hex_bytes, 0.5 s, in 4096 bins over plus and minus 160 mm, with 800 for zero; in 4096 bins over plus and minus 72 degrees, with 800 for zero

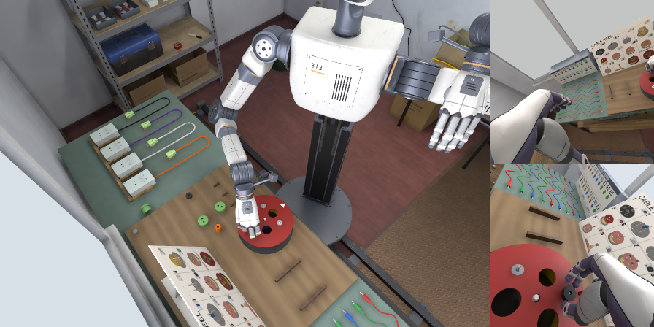R -43 1071 494, 0 100 1, 12 1 -99, 30, tips 13 25 124, 25 70 126, 6 68 125, -9 40 63, -21 39 57. L 423 609 523, 0 100 0, 46 0 89, 96, tips 15 12 123, 21 -106 124, 4 -106 125, -13 -107 122, -28 -104 102. Base. Camera 1177, -5 81 58, 100 7 0

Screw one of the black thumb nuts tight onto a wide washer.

7FC7FD8048077F5196BD58048398007EF79C7F38007CC8007F47FE80B800800800800800800800800800000800800800800800800800800800800800800800800800800800800
